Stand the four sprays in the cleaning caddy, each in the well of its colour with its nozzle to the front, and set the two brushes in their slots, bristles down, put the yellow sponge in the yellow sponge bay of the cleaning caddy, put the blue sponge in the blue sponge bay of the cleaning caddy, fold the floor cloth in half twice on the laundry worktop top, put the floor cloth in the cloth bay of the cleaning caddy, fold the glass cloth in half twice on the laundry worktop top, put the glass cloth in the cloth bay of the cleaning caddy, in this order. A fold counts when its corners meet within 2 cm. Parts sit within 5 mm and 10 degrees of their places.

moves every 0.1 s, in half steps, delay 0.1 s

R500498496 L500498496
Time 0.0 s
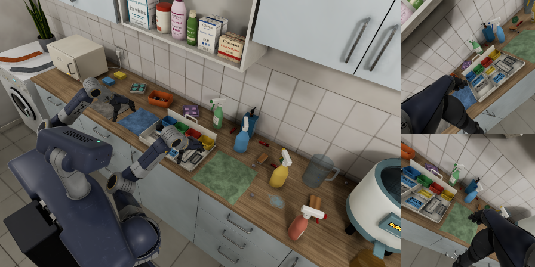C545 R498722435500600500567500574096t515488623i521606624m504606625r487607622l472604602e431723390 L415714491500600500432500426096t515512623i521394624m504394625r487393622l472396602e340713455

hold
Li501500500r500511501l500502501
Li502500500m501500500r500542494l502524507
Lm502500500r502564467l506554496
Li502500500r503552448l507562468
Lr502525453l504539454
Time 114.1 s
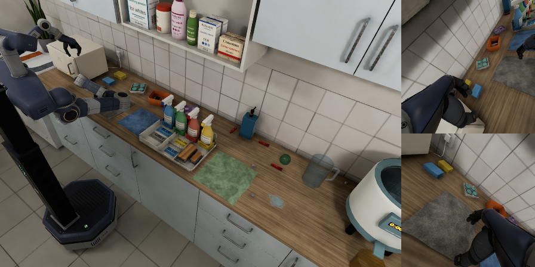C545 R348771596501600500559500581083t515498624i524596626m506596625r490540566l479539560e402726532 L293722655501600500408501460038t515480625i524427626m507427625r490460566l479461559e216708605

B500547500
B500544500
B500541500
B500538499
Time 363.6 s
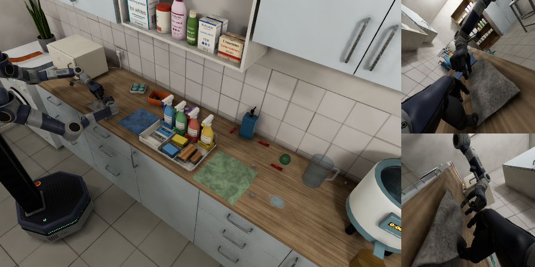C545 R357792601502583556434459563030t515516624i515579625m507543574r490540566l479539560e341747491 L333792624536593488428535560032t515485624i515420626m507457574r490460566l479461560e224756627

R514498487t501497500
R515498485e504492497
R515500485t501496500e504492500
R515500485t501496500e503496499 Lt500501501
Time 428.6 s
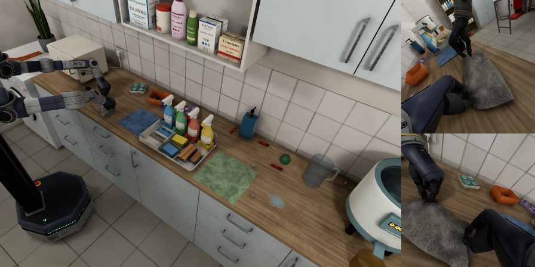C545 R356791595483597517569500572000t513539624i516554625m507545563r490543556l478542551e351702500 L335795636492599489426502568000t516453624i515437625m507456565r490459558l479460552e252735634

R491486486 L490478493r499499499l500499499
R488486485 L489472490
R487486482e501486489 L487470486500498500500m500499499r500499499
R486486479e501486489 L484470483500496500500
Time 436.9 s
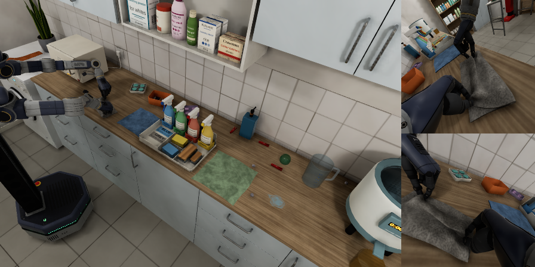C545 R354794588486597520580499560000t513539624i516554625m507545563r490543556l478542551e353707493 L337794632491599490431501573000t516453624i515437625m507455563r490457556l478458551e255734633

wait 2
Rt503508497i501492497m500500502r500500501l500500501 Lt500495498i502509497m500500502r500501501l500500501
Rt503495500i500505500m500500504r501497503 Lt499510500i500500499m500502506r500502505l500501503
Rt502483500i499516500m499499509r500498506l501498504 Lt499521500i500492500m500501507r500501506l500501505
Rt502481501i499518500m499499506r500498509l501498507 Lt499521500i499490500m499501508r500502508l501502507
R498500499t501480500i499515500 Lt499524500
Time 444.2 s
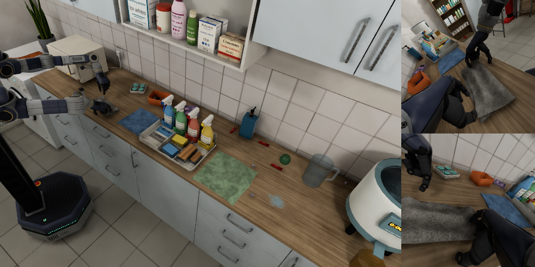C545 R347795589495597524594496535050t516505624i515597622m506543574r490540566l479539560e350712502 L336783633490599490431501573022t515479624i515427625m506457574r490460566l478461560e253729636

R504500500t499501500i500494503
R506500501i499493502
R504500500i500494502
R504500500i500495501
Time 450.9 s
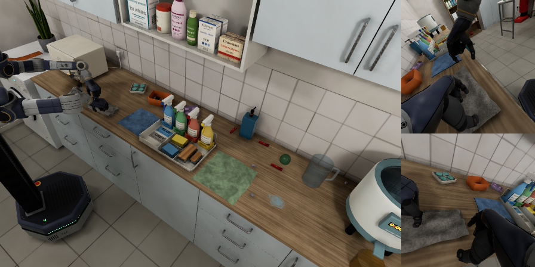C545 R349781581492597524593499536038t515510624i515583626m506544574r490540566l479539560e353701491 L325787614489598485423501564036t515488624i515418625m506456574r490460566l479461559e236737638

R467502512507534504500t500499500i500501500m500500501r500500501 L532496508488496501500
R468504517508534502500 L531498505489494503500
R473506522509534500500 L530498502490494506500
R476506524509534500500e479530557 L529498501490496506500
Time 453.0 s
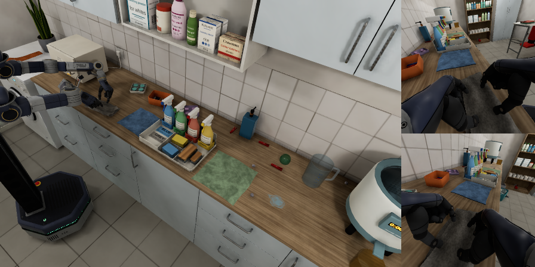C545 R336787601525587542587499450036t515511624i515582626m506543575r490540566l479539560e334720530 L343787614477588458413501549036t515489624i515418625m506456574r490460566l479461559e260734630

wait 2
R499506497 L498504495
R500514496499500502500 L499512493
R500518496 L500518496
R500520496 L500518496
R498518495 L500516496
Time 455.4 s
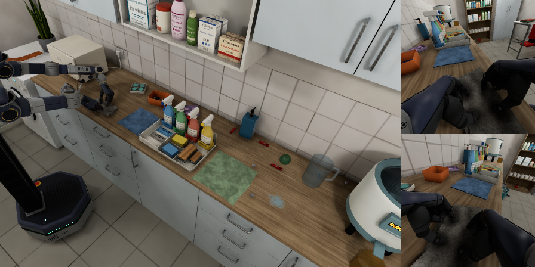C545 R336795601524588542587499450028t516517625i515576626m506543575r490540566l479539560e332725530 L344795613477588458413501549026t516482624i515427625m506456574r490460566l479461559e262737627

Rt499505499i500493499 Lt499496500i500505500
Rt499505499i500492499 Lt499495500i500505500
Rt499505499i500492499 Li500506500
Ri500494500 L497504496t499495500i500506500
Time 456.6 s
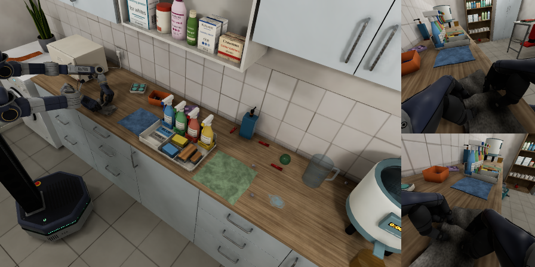C545 R336795601524588542587500450010t516527625i515561627m506543575r490540566l479539560e332725529 L344795613477588458413501549009t516473625i516441627m506456574r490460566l479461559e262737627

Rt499506500i501491499 Lt500487497i502514495m500500497r500500498l500500498
Rt499507500i500496499 Lt500484496i503516495r500500497
Rt499507498i501490497m500500499r500500499 Lm500500497l501500497
Rt500513496i502485495m500500497r500500497l500500498 Lt500485496m500500497r500500497
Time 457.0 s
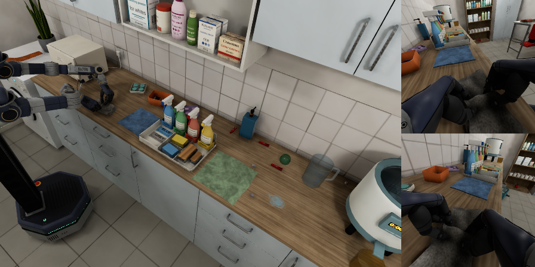C545 R336795601524588542587500450006t516529626i516558627m506543575r490540566l479539560e333725529 L344795613477588458413501549004t516471625i516447625m506456572r490460564l479461558e262737627

Rt500517495i503480494l500500497 Lt500485496m500500497r500500497l501500498
Rt500516495m500500497r500500497 Li501512495m500500497l500500498
Ri503483494m500500497r500500497l501500497 Lt500484496m500500497r500500497l500500498
Rt500516495m500500497r500500497 Lm500500497l500500498
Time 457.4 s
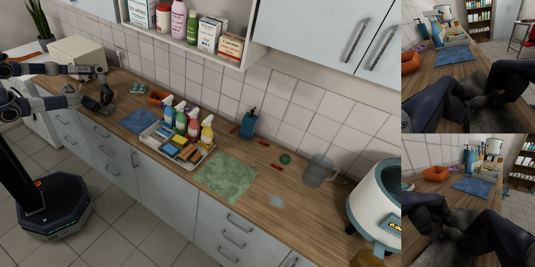C545 R336795601524588542587500450002t516531625i516553626m506544572r490540564l479539557e333725529 L344795613477588458413501549004t517471625i518448625m506456568r491460561l479461555e262737627

Rm500500497r500500497l501501498 Lm500500497r500499497l500499498
Rm500500497r500500497l500500498 Li502512495m500500497l500499498
Rm500500497l500500498
Rm500500497r500501497l500500498 Lm500499498r499499499l500499499
Rm500500497l500501498 Ll500499499
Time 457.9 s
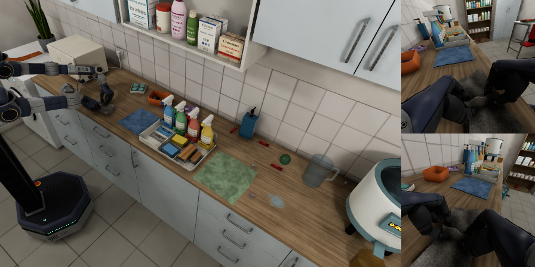C545 R336795601524588542587500450002t516531625i516552626m506544567r490540560l479539554e333725529 L344795613477588458413501549003t516471625i517448625m507456564r491460558l479460552e262737627

R499500497m500500497e500490504 L498498499r499499499
R499488497m500501498r499501499l500501499e500490504 L498486499r500499499l500499499
R499476497l500501499e504488500 L499474497
R500466496m500501499r499501499e507482499 L497464496r500498499
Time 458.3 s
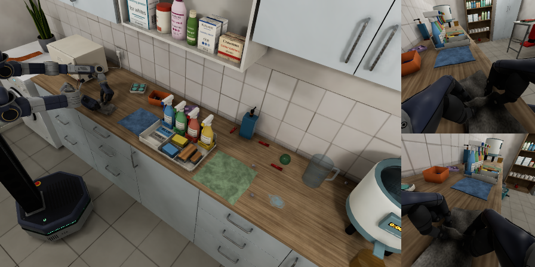C545 R336793601524588541587500450002t516531625i516552626m506544563r490541557l479540552e333724530 L344793614477588458413501549003t516470625i517448625m507455563r490458556l478458551e262737628

R498460495r500501499l500501499 L497460496
R499458497r500502499 L497458496
R499468497 L497468496
L498484499
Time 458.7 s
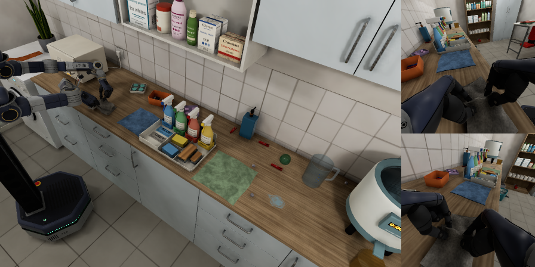C545 R336785601524588541587500450002t516531625i516552626m506545563r490542556l478542551e335720529 L343785613477588458413501549003t516470625i517448625m507455563r490457556l478458551e260734630

hold
hold
hold
hold
Re499512497
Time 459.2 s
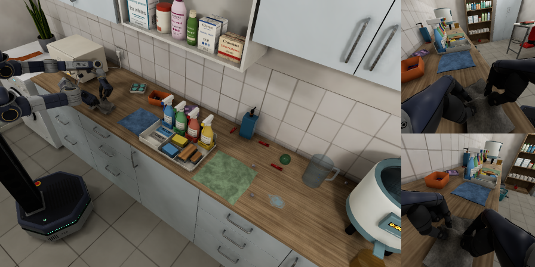C545 R337784601524588541587500450002t516531625i516552626m506545563r490543556l478542551e335719529 L344784614477588458413501549003t516470625i517448625m507455563r490457556l478458551e260734631

Re499538488
R499498497e496560482
Re491566482
Re486564484
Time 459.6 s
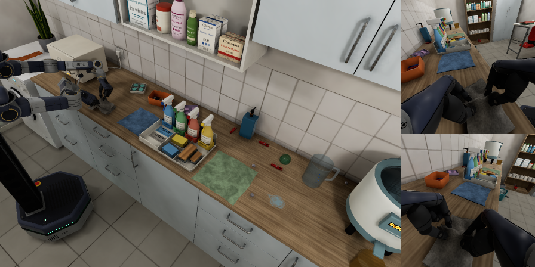C545 R336784601524588541587500450002t516531625i516552626m506545563r490543556l478542551e335726527 L343784614477588458413501549003t516470625i517448625m507455563r490457556l478458551e260734631

Re481562485
Re476560485
Re472556488
Re470554489
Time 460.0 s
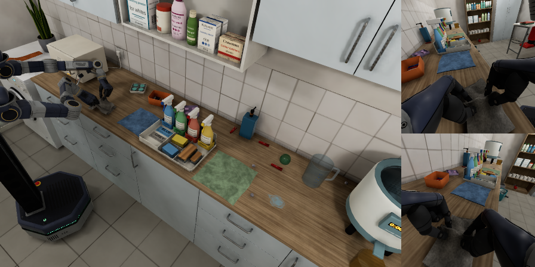C545 R336784601524588541587500450002t516531625i516552626m506545563r490543556l478542551e331740523 L343784614477588458413501549003t516470625i517448625m507455563r490457556l478458551e260734631

Re467552490
Re463548492
Re461544493
Re458540494
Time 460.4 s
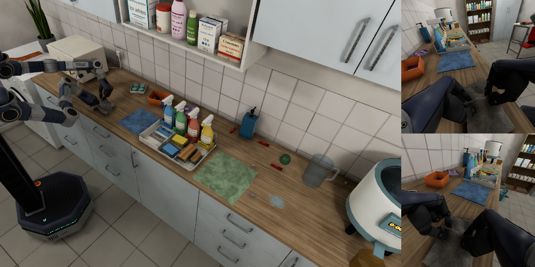C545 R336784601524588541587500450002t516531625i516552626m506545563r490543556l478542551e323751521 L343784614477588458413501549003t516470625i517448625m507455563r490457556l478458551e260734631

Re457538496
Re456534497
Re455530499
R497488496501498498500e469520499 L494486495500498500500
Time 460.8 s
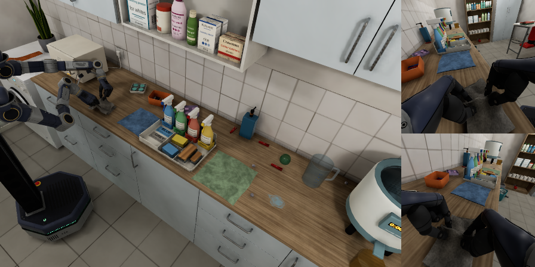C545 R336784601524588541587500450002t516531625i516552626m506545563r490543556l478542551e314760520 L343784614477588458413501549003t516470625i517448625m507455563r490457556l478458551e260734631

R494472495501494498500e490506497 L488470489500494500500e476492517
R490462484501484498500 L480462483500484500500e450494526
R487458468501472498500 L469460473500472500500i502512495
R486462459500464500500 L463462463500464500500
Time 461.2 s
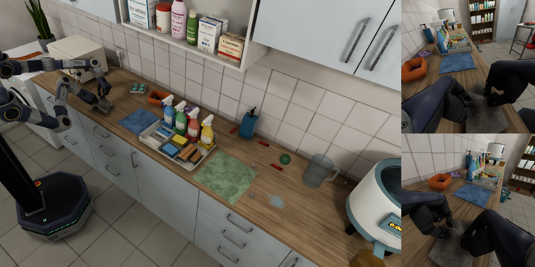C545 R335779600522588543590499456002t516531625i516552626m506545563r490543556l478542551e311763518 L341779612480588456410501544003t516470625i517448625m507455563r490457556l478458551e253733634

R484464458500462500500 L460462459500462500500
R484466458500462500500 L460464459500462500500
R486468459500460500500 L463466458498462499500
R486470459500460500500 L463468458497462501500e440482511
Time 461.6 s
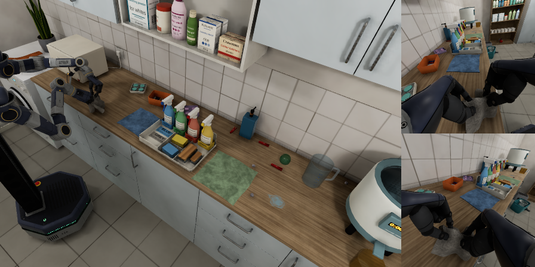C545 R331771591509588547598499483002t516531625i516552626m506545563r490543556l478542551e312768506 L333771604493588453401501516003t515470625i517448625m507455563r490457556l478458551e235734639

R486472459499462502500 L463472458499462502500
R485478460499462502500 L462478455499462502500
R485484463498462504500e499510459 L462484455498462504500
R485490463498462504500e498508461 L464490456495462504500t503485496
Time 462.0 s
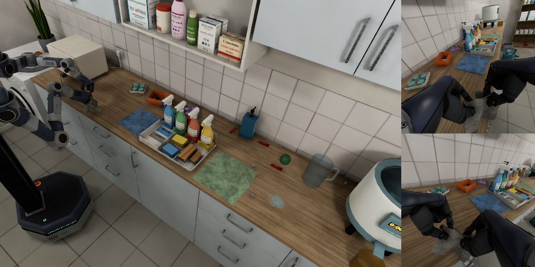C545 R328765583494588547599500512002t517531625i517552626m506545563r490543556l478542551e311772496 L326765596506588453401500487003t513469625i517448625m507455563r490457556l478458551e222730642

R487494464497462505500 L465496455495462504500
R486498466497462505500 L465498455496462507500
R485500465497462505500 L465500455496460507500
R485500465496462507500 L467500456496460507500
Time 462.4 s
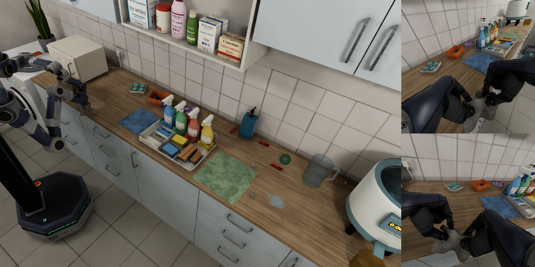C545 R324764575478588541591503540002t517531625i517551626m506545563r490543556l478542551e310774488 L318764587517587454409496460002t512469625i517448625m507455563r490457556l478458551e219731641

R485500468495462506500 L467500456496462507500
R484500469495462504500 L468502454496462507500
R484502469497462505500 L468502454497462505500
R485502472497464505500 L470502457497464505500e581524479
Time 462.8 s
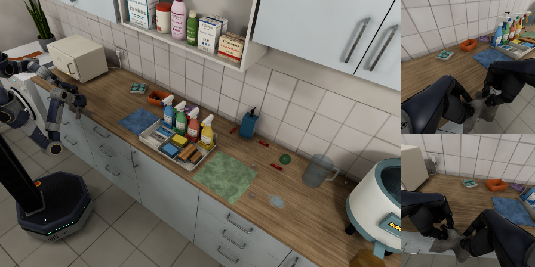C545 R320764568464588530576509565002t517531625i517551626m506545563r490543556l478542551e308775483 L311764577526587457425491435002t511469624i517448625m507455563r490457556l478458551e227739638

R485500476497470505500 L475502462497470505500e579520474
R489500483498480504500t499517495 L482502475499480506500e559516477
R495500493499490502500 L492502489
R498510499496498503500 L497512496498498504500
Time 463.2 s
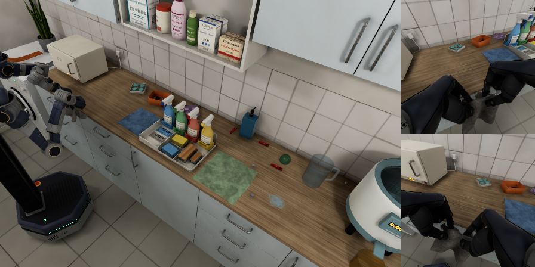C545 R317764562456587520559512580002t517530625i517551626m506545563r490543556l478542551e309775481 L306764570533587462441487420002t511469624i517448625m507455563r490457556l478458551e242744633

R499526502494500503500 L498526499495500504500
R499544502490500506500 L499542502493500505500
R500556500489500508500 L499556502490500506500e455512499
R500560500489500508500 L501562503488500510500e455510499
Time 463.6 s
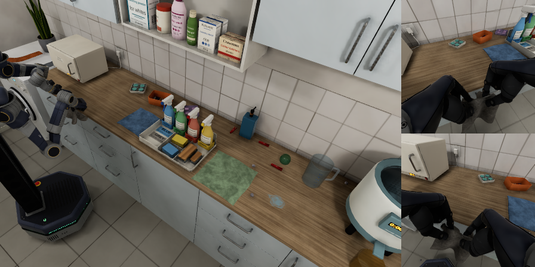C545 R317770562453587515558518580002t517530625i517551625m506545563r490543556l478542551e307776481 L306770570530586460442483420002t511469624i517448625m507455563r490457556l478458551e238746632

R503562504489500508500 L501562503488500510500e458510498
R509556514489500508500 L508556511489500508500e463504501
R518548525490500506500 L518548525490500506500i502512496
R528536537491500504500 L527536539492500507500
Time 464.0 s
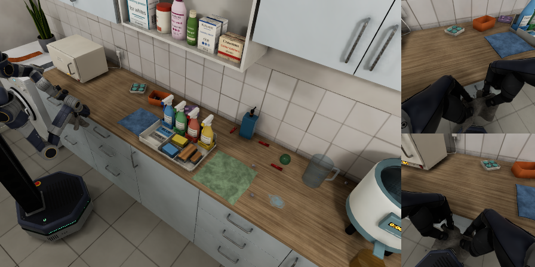C545 R318783564447584508556528578002t517530625i517551625m506545563r490543556l478542551e303777480 L307783571525584452444472422002t510469624i517449625m507455563r490457556l478458551e229748632

R534520547494502503500 L531522548494500503500
R537510551496502503500 L537510551496500503500t505483495i502513495e496482512
R537506551496500503500 L538506553496500503500e504480513
R538506553496500503500 L538504553496500503500e507482513
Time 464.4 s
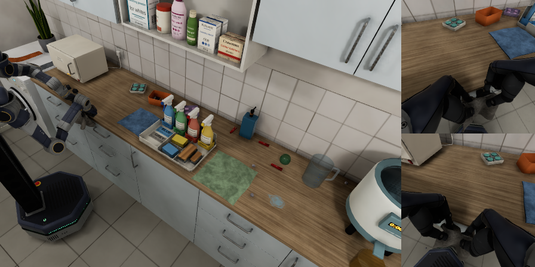C545 R325789574444583503555534576002t517530625i517551625m506545563r490543556l478542551e313772486 L314789581522583448445466424002t511470625i517450625m507455563r490457556l478458551e226746634

R540504557496502503500 L538504556496500503500e511482510
R541500555496502503500 L539502554495500504500e516482508
R539500554496500503500 L539502554495500504500e519484507
R538500553496500503500 L539502554496498503500e519484507
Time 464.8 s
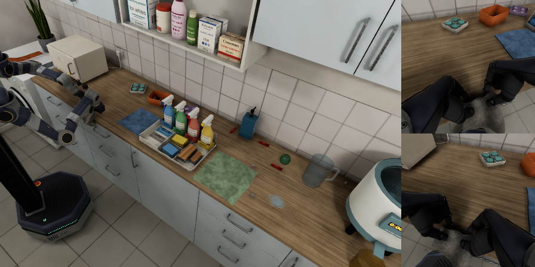C545 R334790586442581500554539574002t517530625i517551625m506545563r490543556l478542551e324764496 L323790593519581445446462425002t511470625i517450625m507455563r490457556l478458551e228742636

R537500551496500503500 L537500551495498502500e521486507
R533500544 L532498546496500503500
R526500536499502502500 L526500536496500503500
R516498522 L516500522
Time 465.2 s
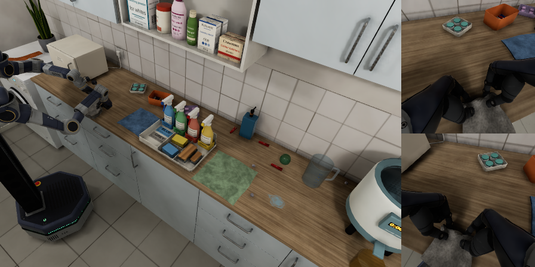C545 R342791597440580497553542573002t517530625i517551625m506545563r490543556l478542551e329754508 L332790605517580442447458426002t511470625i517450625m507455563r490457556l478458551e232738638

R505498507
L499498497
hold
hold
